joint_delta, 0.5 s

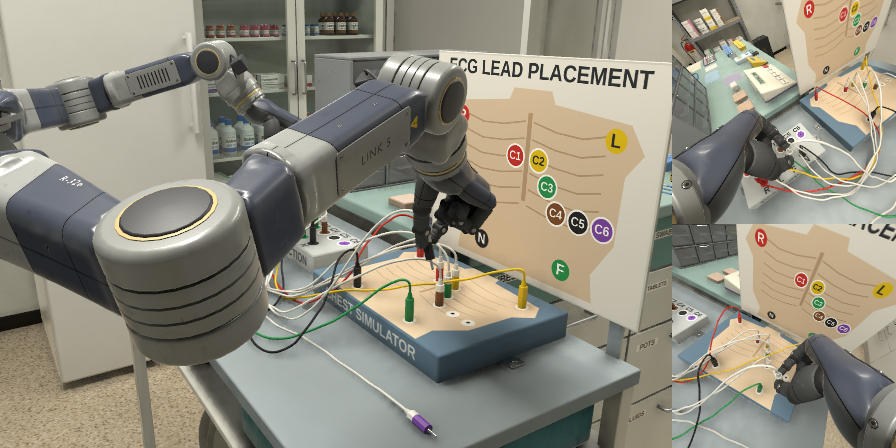R joints 62 89 -74 81 96 -66 18, 575 -274 167, -6 35 -93, 99 11 -2, 0, tips 14 36 124, 16 57 126, 7 45 64, -10 43 57, -21 41 52. L joints 45 90 -74 85 87 -65 34, 579 125 168, -10 -33 -94, -97 22 2, 0, tips 14 -36 124, 17 -57 126, 7 -44 64, -10 -43 57, -22 -42 52. Torso joints 525. Base. Camera 108 -844 422, 48 82 -31, 86 -51 -1

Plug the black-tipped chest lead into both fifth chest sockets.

R403391530295568524351499t501510497i502490497m500501499r500500499l500501499 L396388536262581570310500t501489497i501511497m500499499r500500500l500500500 T502 B500500500
